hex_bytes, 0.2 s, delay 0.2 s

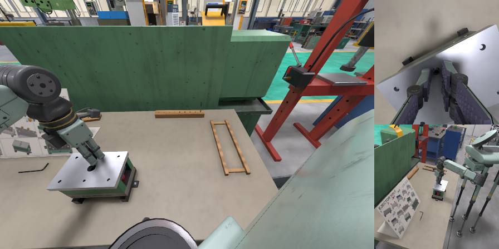R -307 350 232, 0 100 0, 90 0 -44, 15. Base. Camera 504, 0 67 74, 100 0 0

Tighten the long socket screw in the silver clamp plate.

80881C8018057FC286DFD800800800
